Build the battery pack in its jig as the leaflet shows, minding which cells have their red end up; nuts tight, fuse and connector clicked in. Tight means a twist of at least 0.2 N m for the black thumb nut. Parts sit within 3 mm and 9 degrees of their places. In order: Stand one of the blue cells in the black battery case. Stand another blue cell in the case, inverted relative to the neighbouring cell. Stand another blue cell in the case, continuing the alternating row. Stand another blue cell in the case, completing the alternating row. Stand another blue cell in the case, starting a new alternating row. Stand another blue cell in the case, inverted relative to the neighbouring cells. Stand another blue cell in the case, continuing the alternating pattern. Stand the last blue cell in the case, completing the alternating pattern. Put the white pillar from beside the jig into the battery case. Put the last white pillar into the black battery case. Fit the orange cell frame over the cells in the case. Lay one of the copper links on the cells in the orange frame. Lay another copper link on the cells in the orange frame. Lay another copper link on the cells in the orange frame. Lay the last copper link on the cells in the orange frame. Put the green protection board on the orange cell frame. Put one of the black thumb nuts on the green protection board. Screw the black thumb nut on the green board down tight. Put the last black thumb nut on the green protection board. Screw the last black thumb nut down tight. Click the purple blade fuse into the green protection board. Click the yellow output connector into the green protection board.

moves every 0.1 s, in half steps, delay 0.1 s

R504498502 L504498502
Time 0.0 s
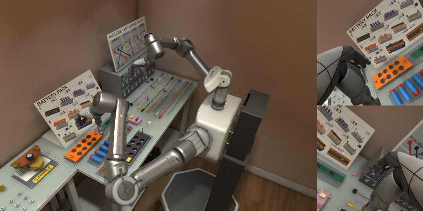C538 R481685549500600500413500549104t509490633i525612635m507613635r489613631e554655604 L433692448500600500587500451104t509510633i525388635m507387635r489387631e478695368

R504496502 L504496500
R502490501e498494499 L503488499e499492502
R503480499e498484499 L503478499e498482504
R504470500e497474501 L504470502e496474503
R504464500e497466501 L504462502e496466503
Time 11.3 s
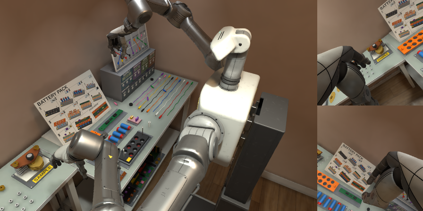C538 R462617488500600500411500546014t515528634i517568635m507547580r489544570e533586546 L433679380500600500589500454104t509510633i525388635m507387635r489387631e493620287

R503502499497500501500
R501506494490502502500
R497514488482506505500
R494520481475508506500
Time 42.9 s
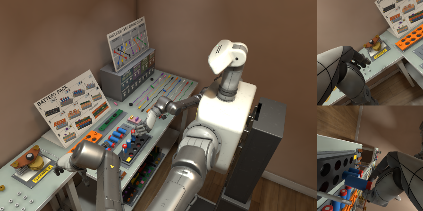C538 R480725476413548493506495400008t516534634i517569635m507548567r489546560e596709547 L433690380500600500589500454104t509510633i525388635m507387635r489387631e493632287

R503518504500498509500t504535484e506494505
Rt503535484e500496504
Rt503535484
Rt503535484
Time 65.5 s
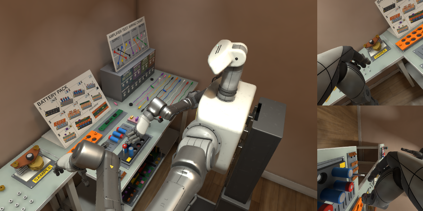C538 R473722459425566499496495400019t515527634i517575636m507548575r489545567e570712540 L433690380500600500589500454104t509510633i525388635m507387635r489387631e493632287

R455492538498514463500r500499502
R456494536496514462500
R455494538495514464500e439454506
R455494538495512464500m500500501e441456502
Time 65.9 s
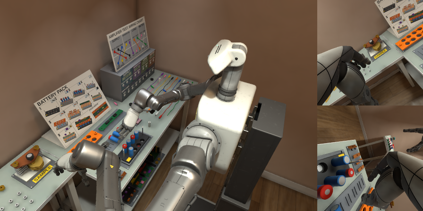C538 R463721468448586505484496401019t515526634i517576636m507547579r489544571e555701545 L433690380500600500589500454104t509510633i525388635m507387635r489387631e493632287

R454494540492512465500
R452494539492514465500
R452496539492514465500
R455502538490514466500
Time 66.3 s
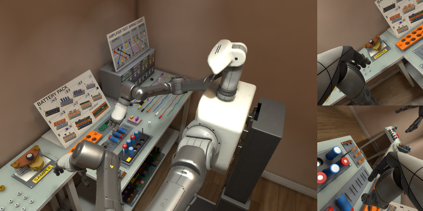C538 R454721476473596504474496404019t515526634i517576636m507547580r489544571e543691545 L433690380500600500589500454104t509510633i525388635m507387635r489387631e493632287

R457508539490514466500
R461520534490512466500
R467530531489512468500
R475542524487514467500
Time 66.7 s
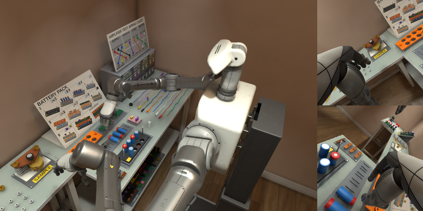C538 R445723484499600498464498407019t515526634i517576636m507547580r489544571e532684541 L433690380500600500589500454104t509510633i525388635m507387635r489387631e493632287

R482550518487514467500
R490556511486514469500
R497554507485512471500
R500542504489510477500
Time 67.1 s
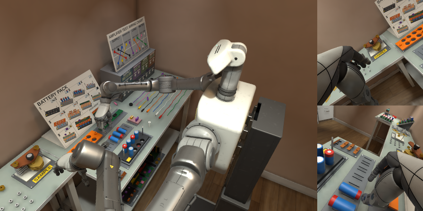C538 R441734487523596486454498411019t515526634i517576636m507547580r489544571e525684533 L433690380500600500589500454104t509510633i525388635m507387635r489387631e493632287

R501528503493508483500
R502514501
hold
R504498500500500500500
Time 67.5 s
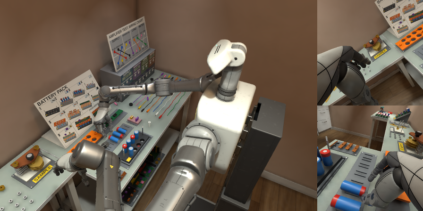C538 R441740487535591478449499414019t515526634i517576636m507547580r489544571e521685528 L433691380500600500589500454104t509510633i525388635m507387635r489387631e493632287

hold
hold
R506508501500504500500t500502500i499498500
R512516499500506500500t500504499i500496499
R514522498t501511498i501489498m500500498r500500498
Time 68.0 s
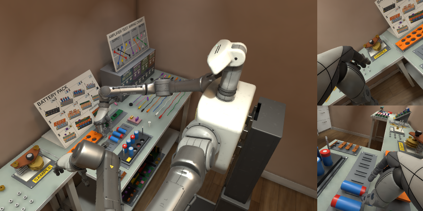C538 R442741487535591478448499415018t515527634i516575636m507547580r489544571e521686528 L433691380500600500589500454104t509510633i525388635m507387635r489387631e493632287

R513522495t500502500i500497500m499500500r500499500
R512520495t500506499i501494499m500500498r500500499
R509514495t499495501i499505501m500500501r500500501
R505508498t499495501i499505501
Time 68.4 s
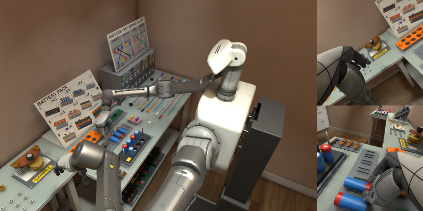C538 R444746486534591477447499415009t516533633i517569635m507547579r489543570e523689528 L433690380500600500589500454104t509510633i525388635m507387635r489387631e493632287

Rt499494501i499505501
Rt499494501
Rt499493501i500500499
Rt499496501i500497500
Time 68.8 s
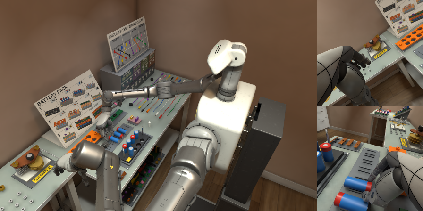C538 R444747486535591477447499415013t515532634i516574636m507547580r489543571e523689528 L433690380500600500589500454104t509510633i525388635m507387635r489387631e493632287

Rt499498501i500495500
hold
Ri500496500
Rt501512497i502485496m500500499r500500499
Rt503526490i505472489m500500497r500500497
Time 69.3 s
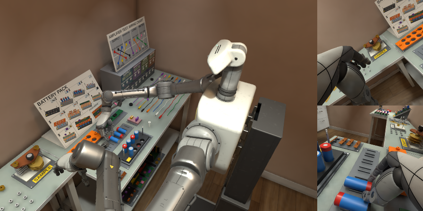C538 R444747486535591477447499415011t516532634i516571636m507547580r489543571e523689528 L433690380500600500589500454104t509510633i525388635m507387635r489387631e493632287

R504498502t504537483i507463482m500500496
R504484502t504536484r500500497
R504466502501500503500t503529488i504469486m500500497r500500497
R504444500508494515500t502522492i503477491m500500497r500500497
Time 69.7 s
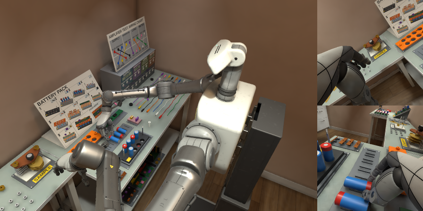C538 R444746486535591477447499415007t516534634i517569636m507547576r489543568e524689528 L433691380500600500589500454104t509510633i525388635m507387635r489387631e493632287

R508430497514490527500t501516495i502482494m500500497r500501497
R512426493516486532500t502520493i503478492m500500497r500501497
R515428492516486532500t503525491i505475490m500500497r500501497
R517430493515486534500t503529489i505471488m500500497r500501497e524480538
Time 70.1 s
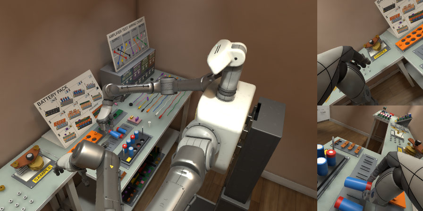C538 R444736486523596485451498413009t516533634i516569635m507547573r489544564e529687536 L433690380500600500589500454104t509510633i525388635m507387635r489387631e493632287

R520432492515486534500t504532487i505468486m500500497
R526434488513486533500t504535485i502465483m500501498r500501499
R535438484510486534500t505537483i503463481r500502499
R544448477510486534500t505537483i507464482m500501499
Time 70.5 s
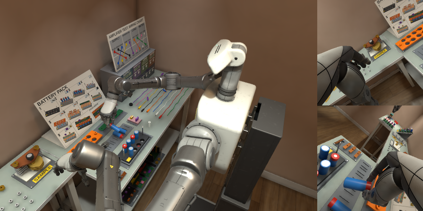C538 R447719484496600500462498407008t516534634i517569635m507547569r489545561e535683544 L433690380500600500589500454104t509510633i525388635m507387635r489387631e493632287

R553460473510486534500t505537483i507464482m500501499
R560478469509486536500t505537483
R565492467508486535500t505537483
R568502466508484535500t505537483
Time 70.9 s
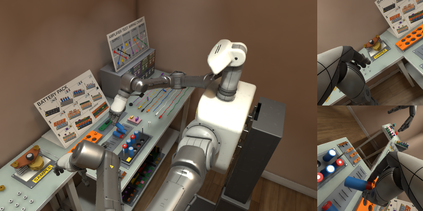C538 R456711479469595506472497404008t516534634i516569635m507549567r489547560e545686549 L433690380500600500589500454104t509510633i525388635m507387635r489387631e493632287

R568504466507484537500t505537483
R568504466505486536500t505537483
R568506466503486535500t505537483
R562514468502486537500t505537483
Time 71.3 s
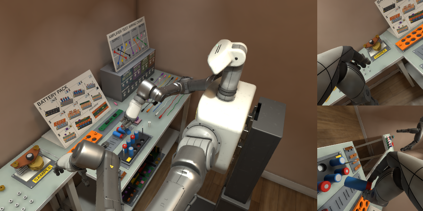C538 R469711471445583506484496401008t516534634i516569635m507549567r489547560e559696550 L433690380500600500589500454104t509510633i525388635m507387635r489387631e493632287

R559526471502486537500t505537483
R552542476502486537500t505537483
R542556483500486538500t505537483e608552470
R528566489500486538500t505537483e602538474
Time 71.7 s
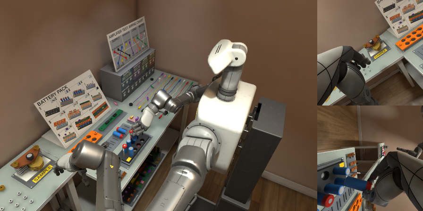C538 R480716465424565501495495400008t516534634i516569635m507549567r489547560e578708546 L433690380500600500589500454104t509510633i525388635m507387635r489387631e493632287

R519568494499486535500t504530488i506470487
R512554499498490528500t503522492i504477492m500501499r500500499
R508538502498494519500t502517495i503483495
R504518502499496511500t502517495
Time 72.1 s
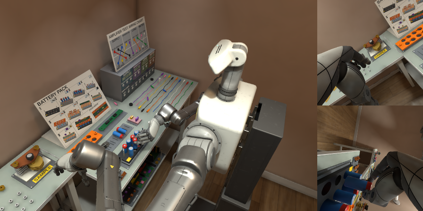C538 R484728463411545492506495400009t516534634i516569635m507549567r489547560e596713542 L433690380500600500589500454104t509510633i525388635m507387635r489387631e493632287

Rt502517495i503482494m500499501r500500501
Rt502517494
Rt502518494
R502498501t502518494
